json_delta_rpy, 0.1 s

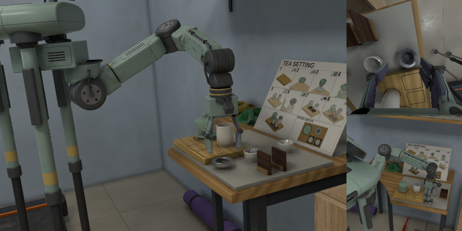R 657 -218 79, 0 1 -100, -99 -14 0, 76. Base. Camera 533 -1288 426, -2 97 -22, 100 0 -9

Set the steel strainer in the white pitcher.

{"arm": {"position": {"x": 0.4, "y": -3.6, "z": -1.7}, "rotation": {"roll": 0.1, "pitch": 0.1, "yaw": 1.0}}}
